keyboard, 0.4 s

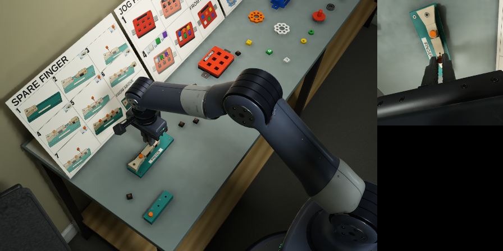R -116 1107 674, 0 100 0, -81 0 58, 10. Base. Camera 1177, 0 84 55, 100 0 0

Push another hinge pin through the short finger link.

> f2 w1 x10
